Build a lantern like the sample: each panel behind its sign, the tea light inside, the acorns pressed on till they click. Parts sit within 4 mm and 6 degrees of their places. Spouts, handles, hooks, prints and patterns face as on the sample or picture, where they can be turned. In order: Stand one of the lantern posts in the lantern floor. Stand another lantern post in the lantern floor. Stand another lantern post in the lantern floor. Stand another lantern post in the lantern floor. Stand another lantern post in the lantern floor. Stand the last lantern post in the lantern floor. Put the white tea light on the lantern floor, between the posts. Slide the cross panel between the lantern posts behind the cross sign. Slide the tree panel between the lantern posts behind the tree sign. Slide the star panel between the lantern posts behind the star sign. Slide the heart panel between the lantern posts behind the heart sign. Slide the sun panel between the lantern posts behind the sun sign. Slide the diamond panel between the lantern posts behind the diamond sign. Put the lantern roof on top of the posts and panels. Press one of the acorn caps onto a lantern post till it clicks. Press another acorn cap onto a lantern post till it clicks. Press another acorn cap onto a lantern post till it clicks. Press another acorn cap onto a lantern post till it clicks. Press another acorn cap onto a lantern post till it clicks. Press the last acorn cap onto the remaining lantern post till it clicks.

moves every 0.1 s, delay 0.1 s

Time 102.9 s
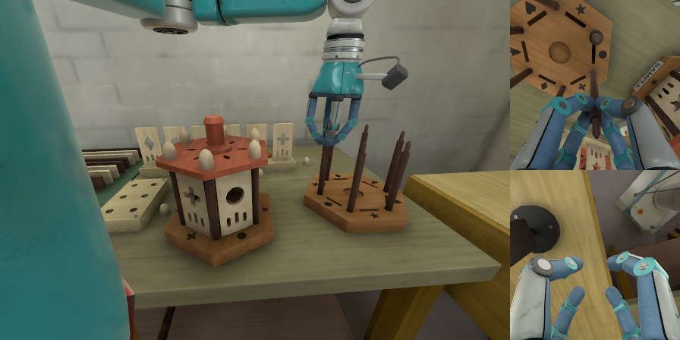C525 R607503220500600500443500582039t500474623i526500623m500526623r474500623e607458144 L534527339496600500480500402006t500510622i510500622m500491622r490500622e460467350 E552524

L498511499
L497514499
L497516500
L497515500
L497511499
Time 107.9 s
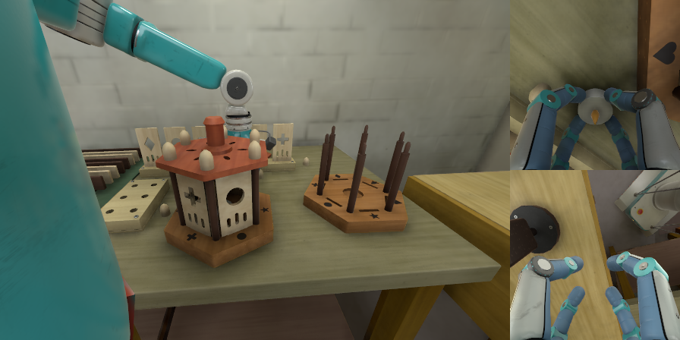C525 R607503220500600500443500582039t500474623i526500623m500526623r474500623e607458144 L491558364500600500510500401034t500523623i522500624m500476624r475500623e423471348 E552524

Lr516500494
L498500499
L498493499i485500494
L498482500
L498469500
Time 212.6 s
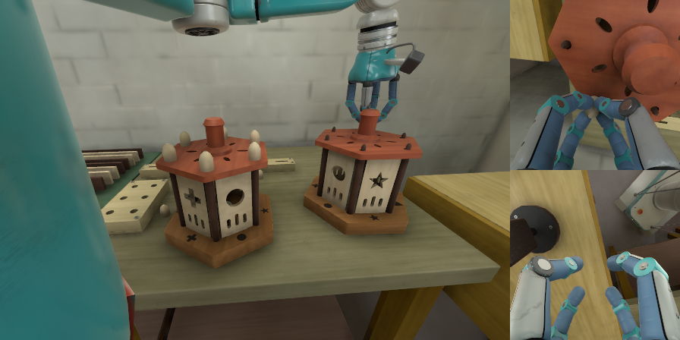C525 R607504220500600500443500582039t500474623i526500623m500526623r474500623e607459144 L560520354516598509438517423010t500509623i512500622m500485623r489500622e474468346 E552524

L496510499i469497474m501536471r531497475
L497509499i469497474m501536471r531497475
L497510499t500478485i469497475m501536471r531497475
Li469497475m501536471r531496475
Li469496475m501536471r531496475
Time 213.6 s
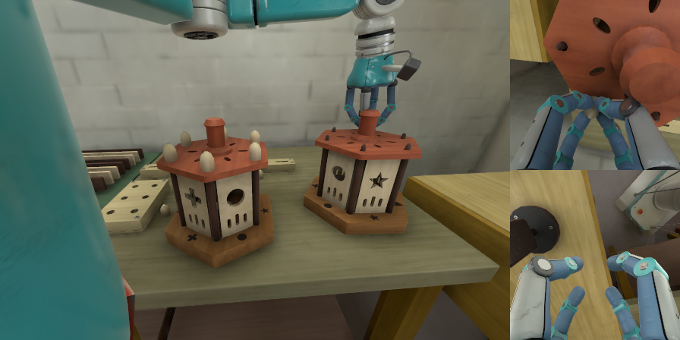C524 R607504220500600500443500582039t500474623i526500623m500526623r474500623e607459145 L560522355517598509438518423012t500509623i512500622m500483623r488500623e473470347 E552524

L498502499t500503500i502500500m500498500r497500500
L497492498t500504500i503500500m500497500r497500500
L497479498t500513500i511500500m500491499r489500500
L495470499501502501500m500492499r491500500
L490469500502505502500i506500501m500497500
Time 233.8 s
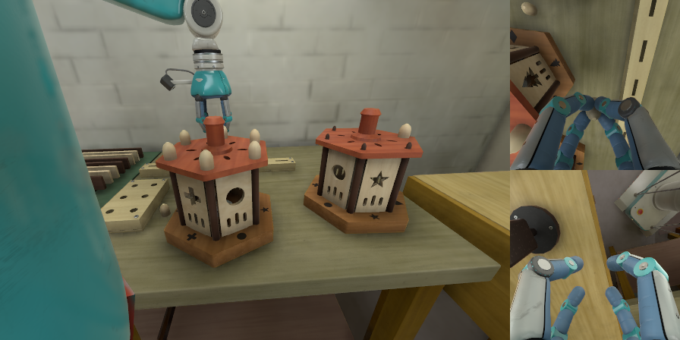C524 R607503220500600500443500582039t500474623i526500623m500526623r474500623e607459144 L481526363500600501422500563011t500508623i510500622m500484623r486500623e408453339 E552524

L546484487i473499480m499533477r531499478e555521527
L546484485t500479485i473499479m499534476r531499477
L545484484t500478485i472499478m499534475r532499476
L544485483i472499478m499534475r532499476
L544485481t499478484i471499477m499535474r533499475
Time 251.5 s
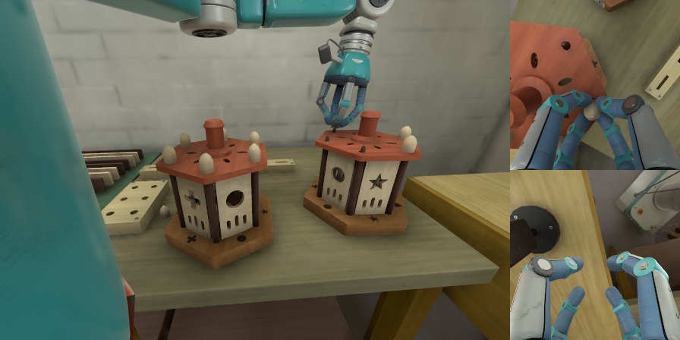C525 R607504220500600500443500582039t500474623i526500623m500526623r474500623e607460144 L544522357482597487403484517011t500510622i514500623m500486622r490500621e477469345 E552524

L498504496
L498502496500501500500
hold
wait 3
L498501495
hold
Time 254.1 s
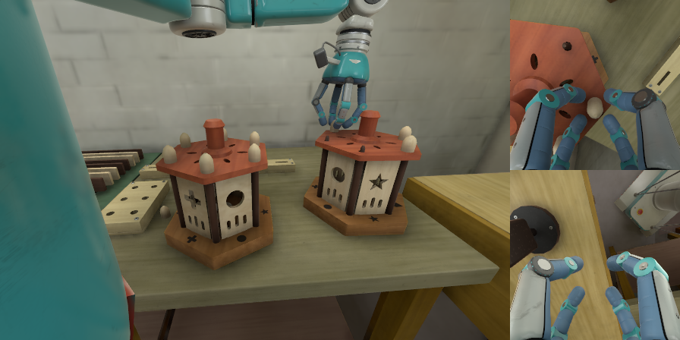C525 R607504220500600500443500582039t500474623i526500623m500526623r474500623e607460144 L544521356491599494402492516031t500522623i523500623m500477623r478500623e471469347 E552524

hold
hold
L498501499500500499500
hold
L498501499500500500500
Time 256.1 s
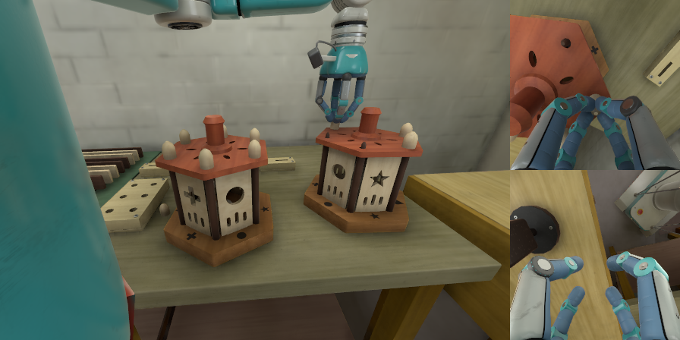C525 R607503220500600500443500582039t500474623i526500623m500526623r474500623e607459144 L544519356499600500401499516007t500509622i508500622m500489623r487500623e466466349 E552524

Li476500482
Lt500481487i475500481m500530478r530500478
Lt500480487i474500480m500531477
Lm500531476r531500477
L498503499t500479486i473500479m500532475r532500476
L497506499t500478485i472500477m500534473r533500474
L496509499t500477483i470500475m500535471r534500472
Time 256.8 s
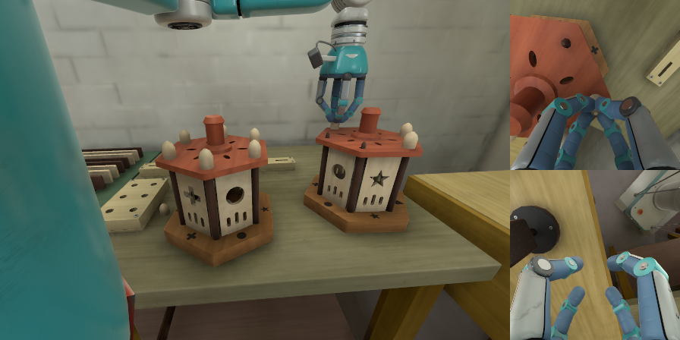C524 R607503220500600500443500582039t500474623i526500623m500526623r474500623e607459144 L544519356499600500401499516006t500509622i508500622m500489623r487500623e466466349 E552524

L496511499
L496512500
L497512500
hold
hold
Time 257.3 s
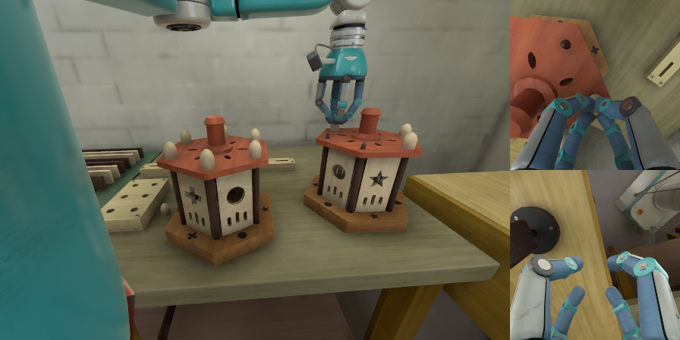C524 R607503220500600500443500582039t500474623i526500623m500526623r474500623e607459145 L544520356500600500401500516006t500508622i508500622m500489623r487500623e466466350 E552524

hold
L497508501t500488493i483500489m500520489r520500489
L498504501t500501500i499500500m500501500r501500500
L499503500t500501500i501500500m500499500r499500500
L498502499t500502500i503500500m500497500r498500500
L497492499t500503499i504500499m500497499r497500499
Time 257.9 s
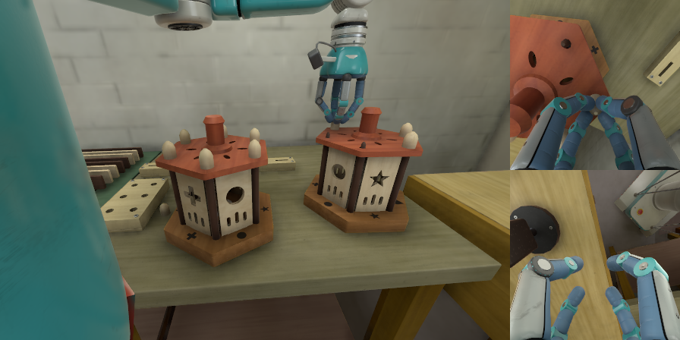C524 R607503220500600500443500582039t500474623i526500623m500526623r474500623e607459145 L544520356499600500401499516010t500511623i510500623m500487624r486500624e466466349 E552524

L495481500500499500500t500508500i509500500m500492499r493500499
L485475505500496499500t500512501i513500501m500490500r491500500
L471478511500492499500t500510501i510500501
L460488518501490500500
L454500522501489500500i503500500m500498500e480500503
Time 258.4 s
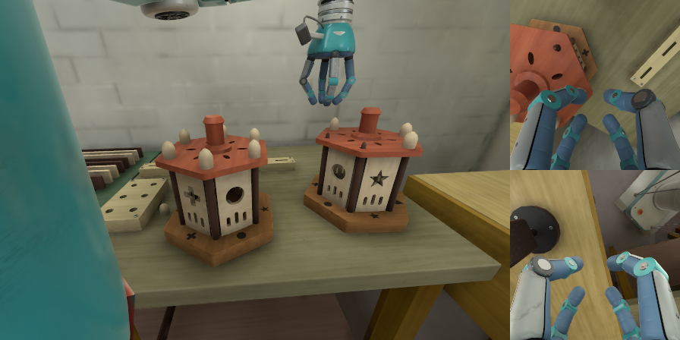C524 R607503220500600500443500582039t500474623i526500623m500526623r474500623e607459144 L536510360500600500400500508032t500522623i522500623m500477623r477500623e460462350 E552524

L452507522500489500500e478501502
L451509522500489500500
L452510522501489500500
L453510522501489499500
L452510522500488499500
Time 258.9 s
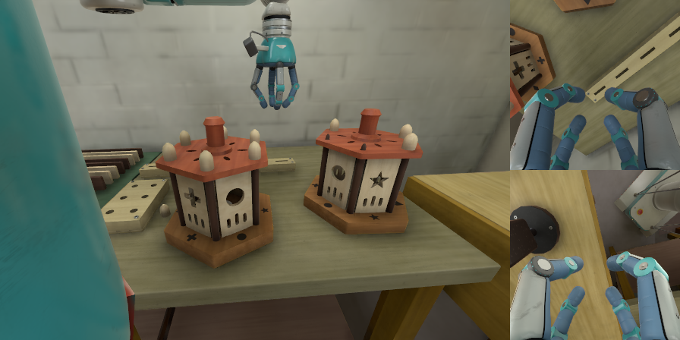C525 R607504220500600500443500582039t500474623i526500623m500526623r474500623e607459144 L510514373499600502401499487034t500524623i524500623m500476623r476500624e437460350 E552524

L452510522500488500500
L453510522501489500500
L452511523501489500500
L452511523501489499500
L452511522501489499500
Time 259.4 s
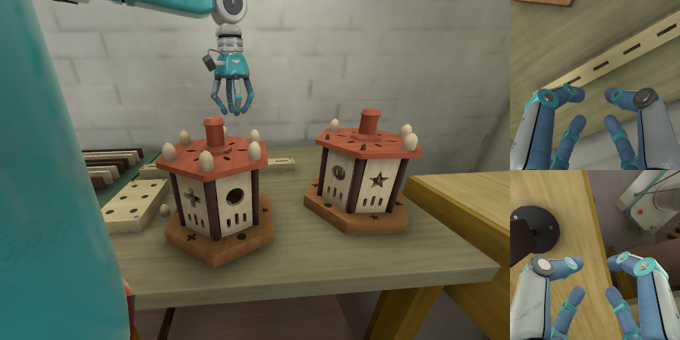C525 R607504220500600500443500582039t500474623i526500623m500526623r474500623e607459144 L485519386499600502406500465034t500524623i524500623m500476623r476500624e419458345 E552524

L452510522501489500500
L452511522500489500500
L452511522501489499500
L452511522501489499500
L452511522501489499500
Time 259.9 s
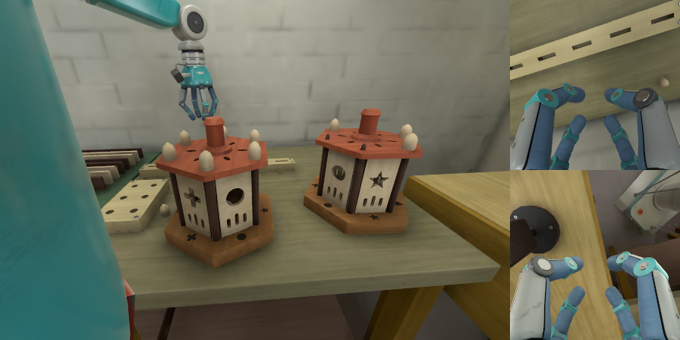C525 R607504220500600500443500582039t500474623i526500623m500526623r474500623e607459144 L460524399500600504416502446034t500524623i524500623m500476623r476500624e409455340 E552524

L453511521501489500500
L453513521501489500500
L453515521501489499500
L454519520500489499500e521524517
L458524518500489499500e523530517
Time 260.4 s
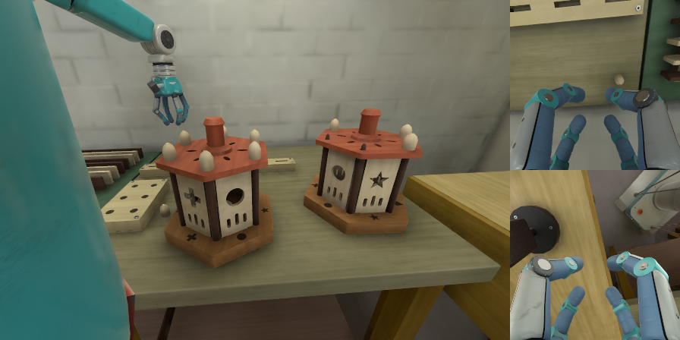C524 R607504220500600500443500582039t500474623i526500623m500526623r474500623e607459144 L434531412500600505429503429034t500524623i524500623m500476623r476500624e407457339 E552524

L473533512501492499500e524534518
L485543503501495500500
L495537500
L498527498
L499514497
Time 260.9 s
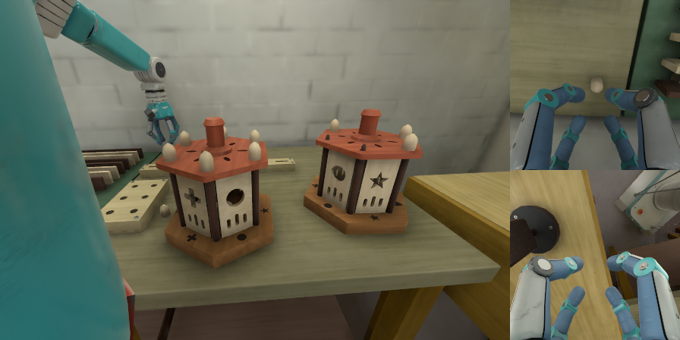C525 R607504220500600500443500582039t500474623i526500623m500526623r474500623e607459144 L425548417500600505437504422034t500524623i524500623m500476623r476500624e411467343 E552524

hold
hold
L497508497497500501500t500496500i497500500m500504500r504500499
L496515496494500503500t500497499i496500499m500505498r506500498
L497517495t500490496i486500495m500515494r515500494
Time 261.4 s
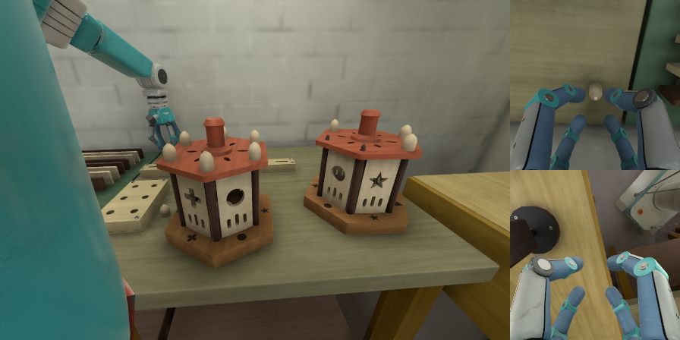C524 R607504220500600500443500582039t500474623i526500623m500526623r474500623e607459144 L424552417498600502437500422031t500522623i523500623m500478623r477500623e413471344 E552524

L498514495t500498499i498500499m500503499r502500499
L498513495t500494498i492500497m500508497r508500497
L498512496t500504502i505500503m500494503r495500503
L499508497t500499500i497500500m500502500r503500500
Lt500504502i505500503m500494503r494500503
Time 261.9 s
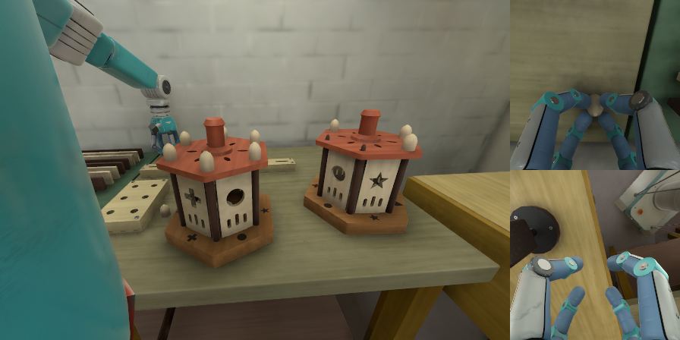C524 R607504220500600500443500582039t500474623i526500623m500526623r474500623e607459144 L424559416497600500437498422019t500517622i516500621m500485621r485500621e417477346 E552524

hold
hold
Lt500496501i496500501m500504501r504500501
Li495500500m500504500r505500500
Lt500495500i494500500m500505500r506500500
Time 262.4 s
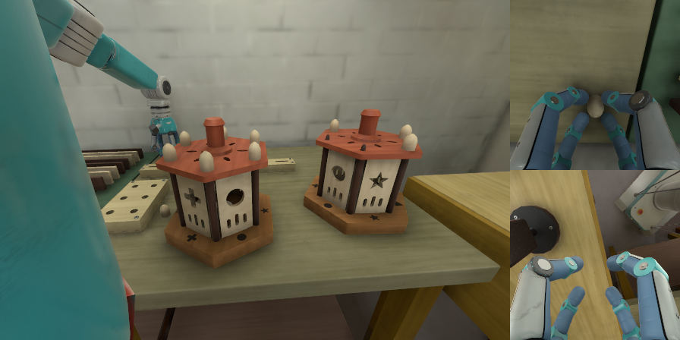C525 R607504220500600500443500582039t500474623i526500623m500526623r474500623e607459144 L424559416497600500437498422022t500518623i518500624m500482624r482500624e417478346 E552524

Lt500494500i494500500m500506500r506500500
Lt500494500i494500500r506500500
Lt500498499i497500498m500502499r503500498
Lt500490493i483500489m500516490r516500490
Lt500481486i471500479m500528480r528500479
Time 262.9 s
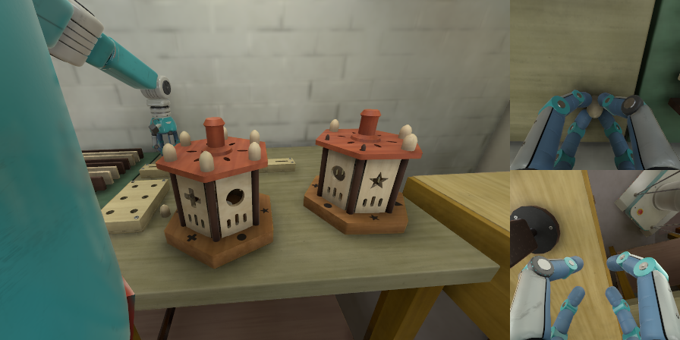C524 R607504220500600500443500582039t500474623i526500623m500526623r474500623e607459144 L424559416497600500437498422015t500514624i514500624m500486624r486500624e417478346 E552524

Lt500475482i466500472m500533473r534500472
Lt500477483r533500473
Lt500477484i467500473r533500474
hold
Li467500474m500532475
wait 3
L499497496
L498488496
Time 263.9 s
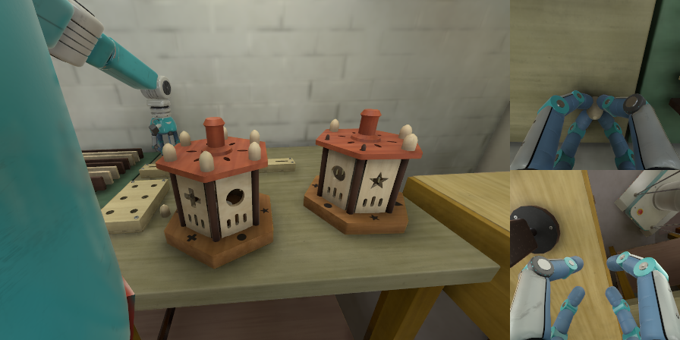C525 R607504220500600500443500582039t500474623i526500623m500526623r474500623e607459144 L424559416497600500437498422011t500512622i512500623m500487622r488500622e417478346 E552524

L498475496
L498462496
L501456494
L509456490500501500500
L520463483
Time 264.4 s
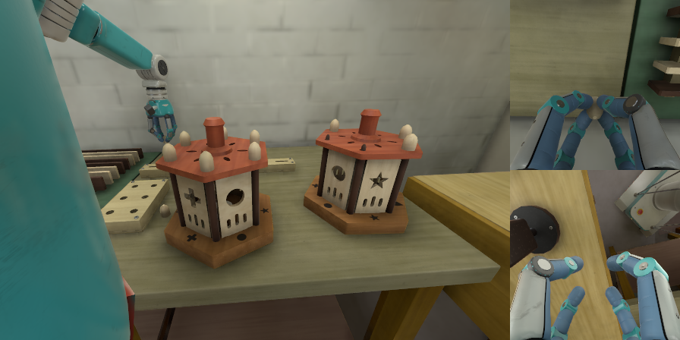C525 R607504220500600500443500582039t500474623i526500623m500526623r474500623e607459144 L425543416497600500437498422011t500512622i512500623m500487622r488500622e412467343 E552524

L531473476500502499500
L538482473
L541488471500502500500
L543490471500502500500
L542491471500502500500
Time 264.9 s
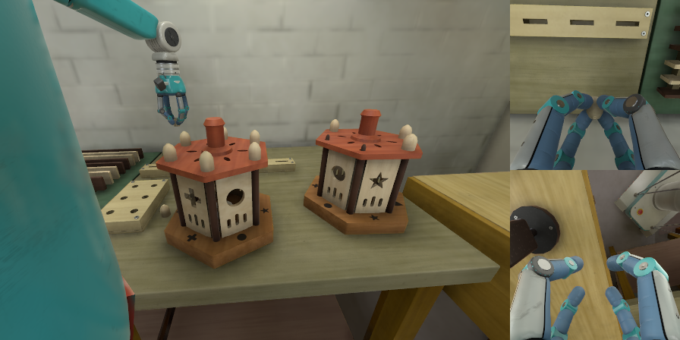C524 R607504220500600500443500582039t500474623i526500623m500526623r474500623e607459144 L443528403497600500435498424011t500512622i512500623m500487622r488500622e406454338 E552524

L541492470499502500500
L542492470499502499500
L542491470500502499500e526512518
L541491470500502500500e529513519
L542491471500502500500e534514521
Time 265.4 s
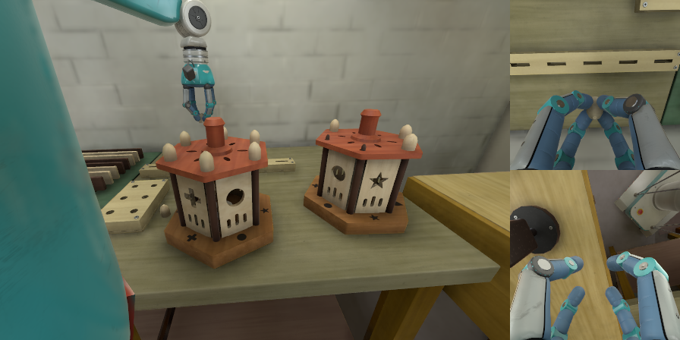C525 R607504220500600500443500582039t500474623i526500623m500526623r474500623e607459144 L467523387497600500432498427011t500512622i512500623m500487622r488500622e408453339 E552524

L542492471500502499500
L542491471500502499500
L542491470499502499500
L542491470499502499500
L542492471500502500500
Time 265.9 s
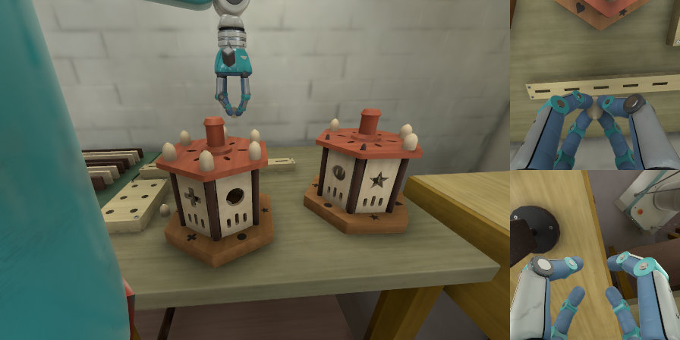C525 R607504220500600500443500582039t500474623i526500623m500526623r474500623e607459144 L491517371497600500429498430011t500512622i512500623m500487622r488500622e419456344 E552524

L542491471500502500500
L543491471
L543492471500502499500e559507509
L542493470500502499500e561506505
L541496470500502499500
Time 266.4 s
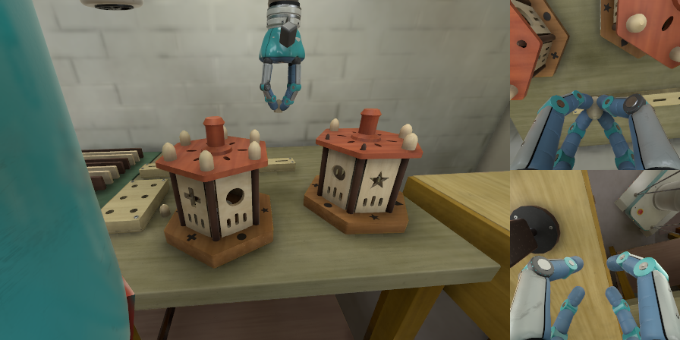C525 R607504220500600500443500582039t500474623i526500623m500526623r474500623e607459144 L516512355497600500427498432011t500512622i512500623m500487622r488500622e439458350 E552524

L540502472499502500500
L532508479
L516516488500501499500
L504516495
L499509498
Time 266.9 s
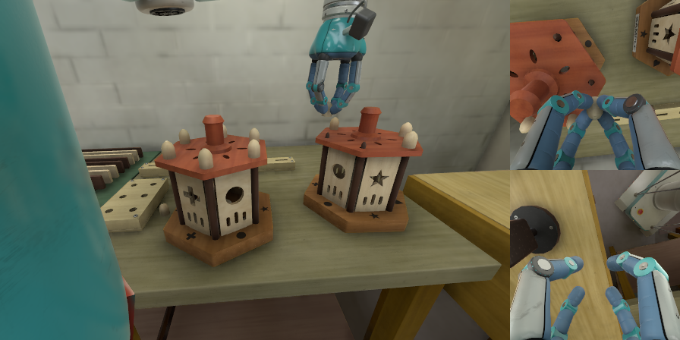C525 R607503220500600500443500582039t500474623i526500623m500526623r474500623e607459144 L534513342497600500425498434011t500512622i512500623m500487622r488500622e459461350 E552524

L498503499500500500500
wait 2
Lt500478485m500532474
hold
L498500500
hold
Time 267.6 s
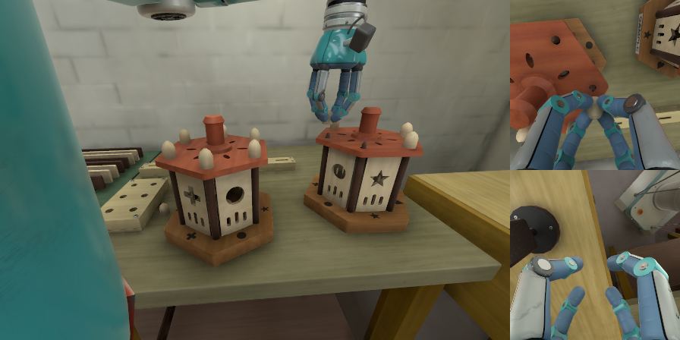C525 R607503220500600500443500582039t500474623i526500623m500526623r474500623e607459144 L534515342497600500424498435011t500512622i512500623m500488622r488500622e459462350 E552524

hold
hold
L499504496494500499500
L499508493488500498500
L499510494491500498500
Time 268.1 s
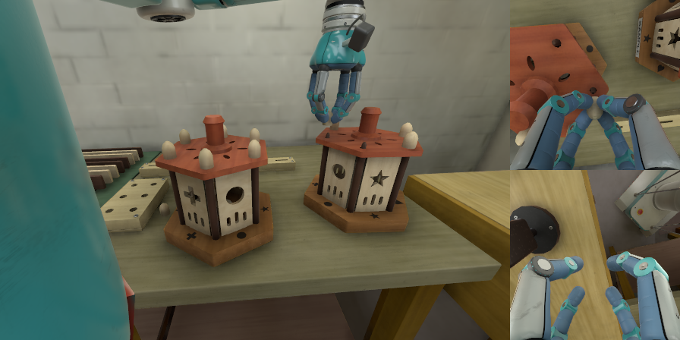C524 R607503220500600500443500582039t500474623i526500623m500526623r474500623e607459144 L534516341497600494424494435011t500512622i512500623m500488622r488500622e459463350 E552524

L498509497
L498508498499500500500
L499506498
hold
hold
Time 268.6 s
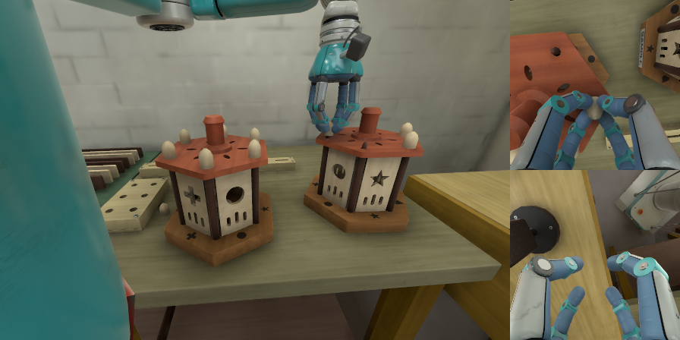C525 R607503220500600500443500582039t500474623i526500623m500526623r474500623e607459144 L535520340498599488424491435011t500512622i512500623m500488622r488500622e458466350 E552524

hold
L497505499
L497509500
L497510500
L496512499
hold
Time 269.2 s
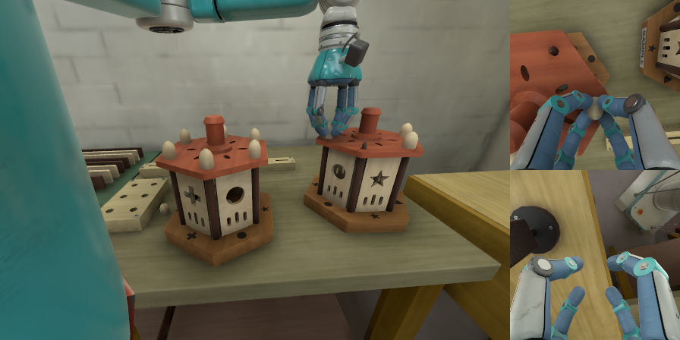C524 R607503220500600500443500582039t500474623i526500623m500526623r474500623e607459145 L535522340499599489424492435011t500512622i512500623m500488622r488500622e458467351 E552524

L497511500
hold
hold
L497507500t500482489i473500482m500525483r526500483
L498503500t500494496i490500495m500510495r510500495
Lt500501500i501500500m500499500r499500500
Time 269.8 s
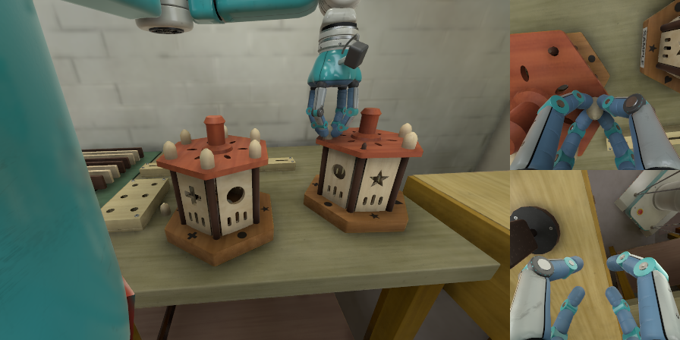C524 R607503220500600500443500582039t500474623i526500623m500526623r474500623e607459145 L535522340499599489424492435011t500512622i513500623m500488622r488500622e458467351 E552524

L498501499t500502500i502500500m500498500r498500500
L497491498t500503500i503500500m500497500r497500500
L496477498500501499500t500503500i503500500m500497500r497500500
L488466497500505497500t500508500i509500499m500492500r492500500
L476463496500509494500i508500500e488486500
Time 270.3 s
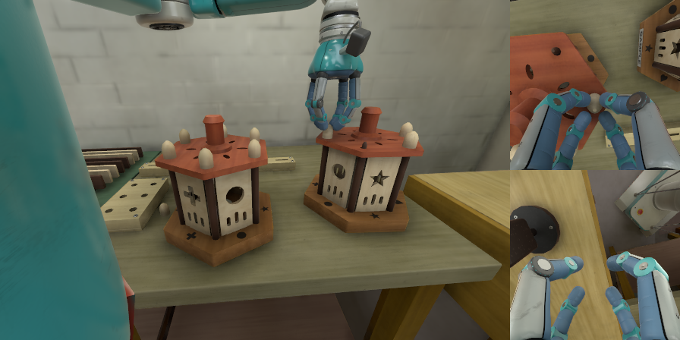C525 R607503220500600500443500582039t500474623i526500623m500526623r474500623e607459144 L534517340498599488424491436019t500516623i516500623m500484622r484500622e457465350 E552524

L461473496501512492500i506500500m500494501e472487500
L450486495501514492500r497500501
L445496494501515492500
L444499494501515491500r499500500
L443502494502515491500m500499500r499500500
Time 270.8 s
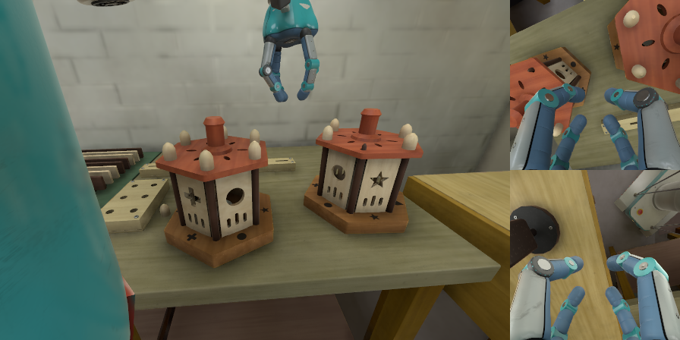C525 R607503220500600500443500582039t500474623i526500623m500526623r474500623e607459144 L514506338509599489411503455033t500523623i524500623m500477623r477500623e431457348 E552524

L443503494503514492500
L443503495503514492500
L443503495503515492500
L442504495504515491500
L442506496504515491500e473484456
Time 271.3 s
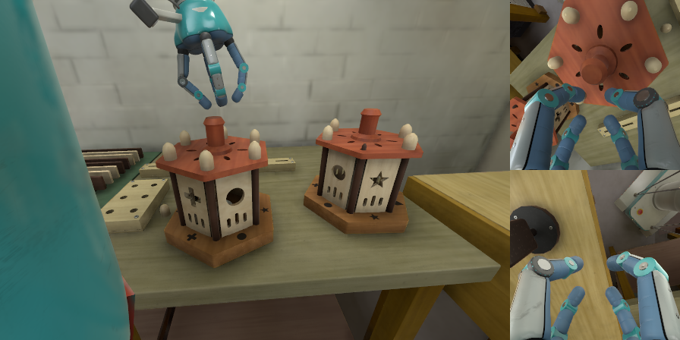C524 R607503220500600500443500582039t500474623i526500623m500526623r474500623e607459144 L484507335523597489404520481034t500523623i524500623m500476623r476500623e396441324 E552524

L443511496505515492500
L446517496505515493500
L457530497504513493500
L470542499504511494500
L483551501
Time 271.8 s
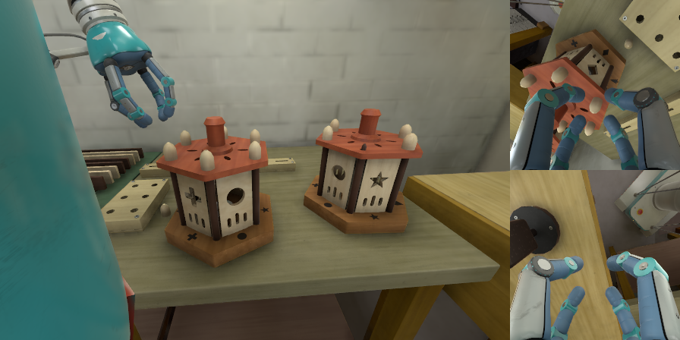C524 R607503220500600500443500582039t500474623i526500623m500526623r474500623e607459145 L458515333536593490407537507034t500523623i524500623m500476623r476500623e381435295 E552524

L492555501501502500500
L496554501
L497550500
L497540500
L497528500
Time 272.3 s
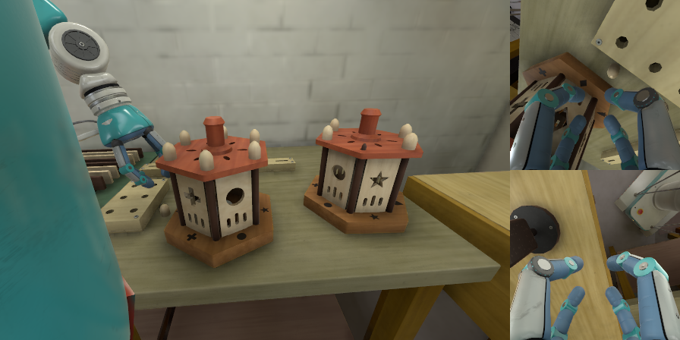C524 R607503220500600500443500582039t500474623i526500623m500526623r474500623e607459145 L454542333538592490409539513034t500523623i524500623m500476623r476500623e387438312 E552524

L496515501
hold
hold
hold
hold
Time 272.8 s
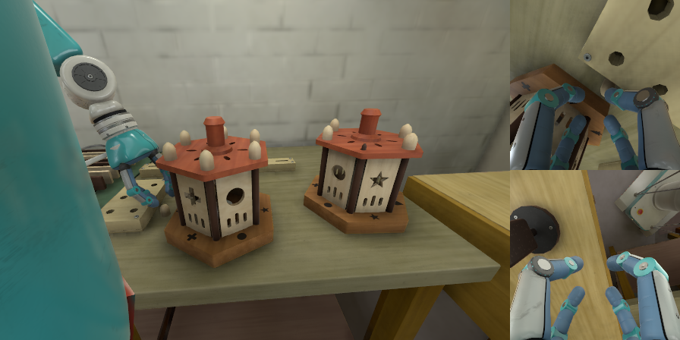C524 R607503220500600500443500582039t500474623i526500623m500526623r474500623e607459145 L454550333538592490409539513034t500523623i524500623m500476623r476500623e391441318 E552524

L497501501
L497501502
hold
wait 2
Lt500491502i499500500m500504500
Lt500484496
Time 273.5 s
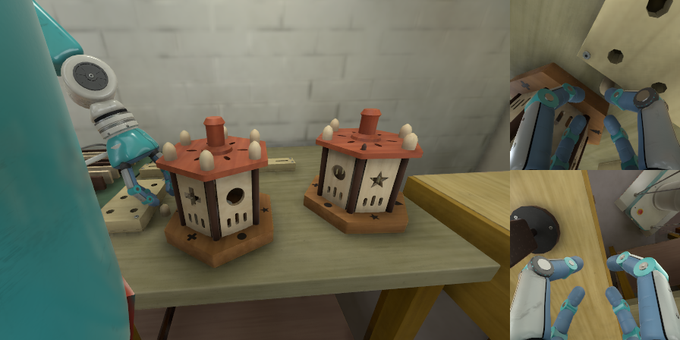C524 R607503220500600500443500582039t500474623i526500623m500526623r474500623e607459145 L454550333538592490409539513034t500523623i524500623m500476623r476500623e391441318 E552524

Lt500478488
Lt500476482
Lt500480483
Lt500484486
Lt500487488
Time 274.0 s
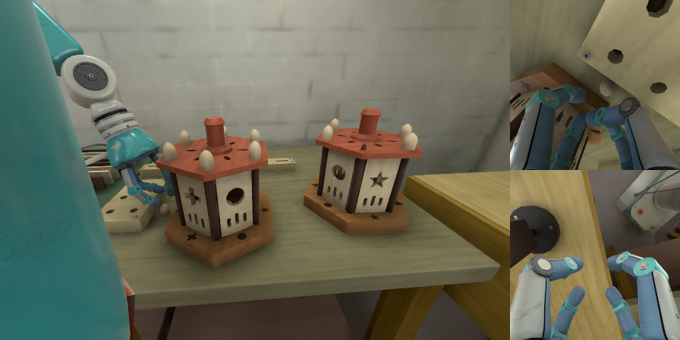C524 R607503220500600500443500582039t500474623i526500623m500526623r474500623e607459145 L454550333538592490409539513000t500494607i523500623m500480623r476500623e391441318 E552524

Lt500488485
Lt500492485
hold
hold
hold
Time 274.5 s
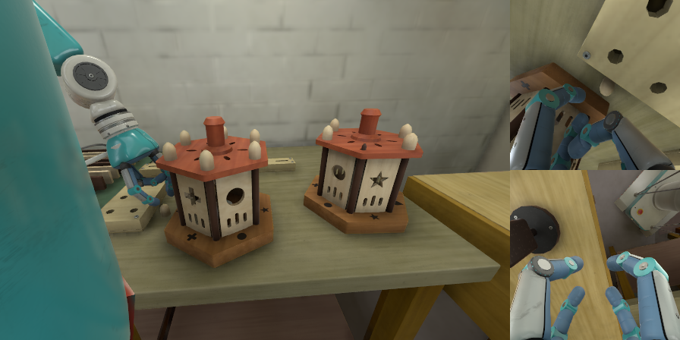C524 R607503220500600500443500582039t500474623i526500623m500526623r474500623e607459145 L454550333538592490409539513000t500477586i523500623m500480623r476500623e391441318 E552524

hold
L496502500
hold
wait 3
L493505501498496499500
L491510502496492499500
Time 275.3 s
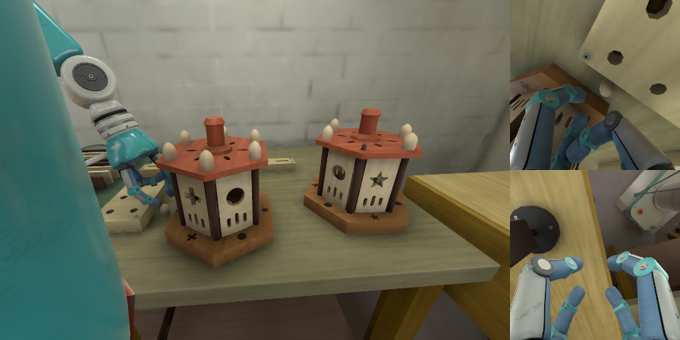C524 R607503220500600500443500582039t500474623i526500623m500526623r474500623e607459145 L454550333538592490409539513000t500477585i523500623m500480623r476500623e391441318 E552524

L492514502
L494516502
L495516502
L496514501
L496509500
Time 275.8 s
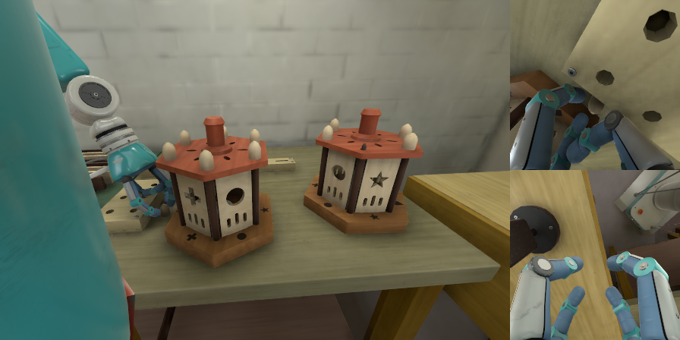C524 R607503220500600500443500582039t500474623i526500623m500526623r474500623e607459144 L452557334539592490408539506000t500477585i523500623m500480623r476500623e393445323 E552524

hold
hold
hold
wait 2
L497501502
hold
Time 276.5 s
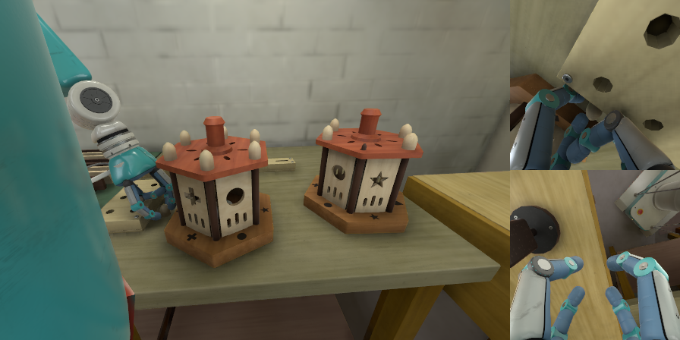C524 R607503220500600500443500582039t500474623i526500623m500526623r474500623e607459145 L452558333539592490408539506000t500477585i523500623m500480623r476500623e393446324 E552524

hold
hold
Li494500501r507500500
Lr506500501
Li494500501r506500501
Li494500500r506500500
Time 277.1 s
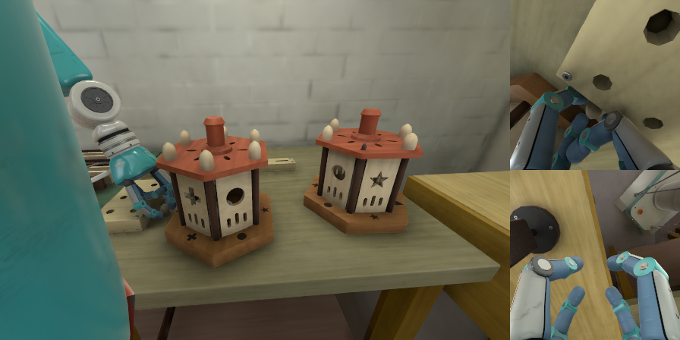C524 R607503220500600500443500582039t500474623i526500623m500526623r474500623e607459145 L452558334539592490408539506000t500477585i519500624m500480623r481500624e393446324 E552524

Li493500500r506500500
Li492500499r507500500
Li491500498r508500499
Li491500497
Li490500496r509500498
